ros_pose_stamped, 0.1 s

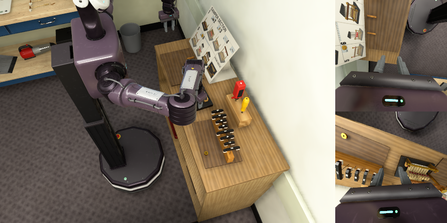R 449 -179 174, 11 3 -99, -38 92 -2, 42. L 447 335 260, 0 0 -100, -100 -6 0, 33. Base. Camera 149 -869 1229, 11 54 -83, 96 -26 -4
right_pose: {position: {x: 0.4490, y: -0.1786, z: 0.1737}, orientation: {x: -0.195, y: 0.979, z: 0.002, w: 0.058}}
right_gripper: {position: 0.0423}
left_pose: {position: {x: 0.4473, y: 0.3345, z: 0.2604}, orientation: {x: 0.729, y: -0.685, z: 0.000, w: 0.001}}
left_gripper: {position: 0.0333}
base: {forward: 0.0000, left: 0.0000, turn_left: 0.000}

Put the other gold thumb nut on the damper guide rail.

right_pose: {position: {x: 0.4380, y: -0.2443, z: 0.1692}, orientation: {x: -0.160, y: 0.984, z: 0.004, w: 0.074}}
left_pose: {position: {x: 0.4473, y: 0.3337, z: 0.2606}, orientation: {x: 0.729, y: -0.685, z: -0.001, w: 0.000}}
base: {forward: -0.0001, left: 0.0000, turn_left: 0.000}
